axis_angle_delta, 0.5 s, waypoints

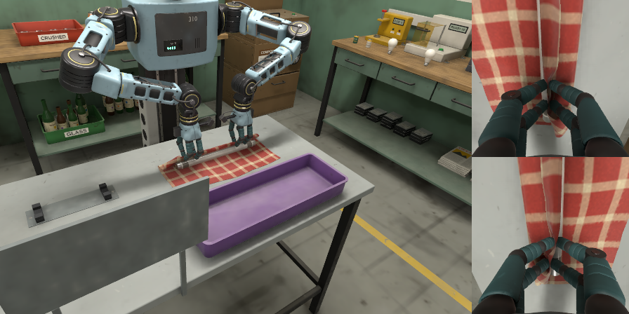R 365 -102 38, 0 1 -100, 100 1 0, 0, tips 19 0 129, 19 14 130, -19 7 127, -19 -8 127. L 365 104 41, 0 0 -100, -100 -1 0, 0, tips 18 5 131, 19 -10 132, -19 -10 132, -19 5 132. Base. Camera 1205 -506 673, -67 48 -56, 54 84 6

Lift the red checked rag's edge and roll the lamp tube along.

right position: 0.6 -0.1 -0.8; rotation: -0.95 0.25 -0.19 0.5; thumb: 0.0 0.4 -0.1; index: 0.0 -0.7 -0.2; middle: 0.0 0.2 0.1; ring: 0.0 -0.2 0.1
left position: 0.6 0.1 -1.0; rotation: -0.07 0.29 -0.96 0.4; thumb: 0.0 -0.7 -0.3; index: 0.0 1.3 -0.5; middle: 0.0 1.1 -0.5; ring: 0.0 -1.2 -0.6
base: 0.0 0.0 0.0
